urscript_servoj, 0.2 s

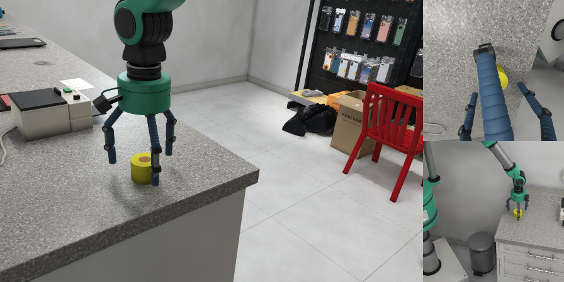R joints -60 32 33 81 0 33 60, 397 636 26, 0 0 -100, 0 -100 0, 128. Torso joints 278. Camera -241 453 422, 89 7 -45, 11 -99 7
servoj([-1.0472, 0.5638, 0.5808, 1.4143, -0.0004, 0.5835, 1.0471])
rq_move(0)
set_torso([0.278])

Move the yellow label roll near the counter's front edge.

servoj([-1.0473, 0.5634, 0.5803, 1.4142, -0.0005, 0.5849, 1.0472])
rq_move(80)
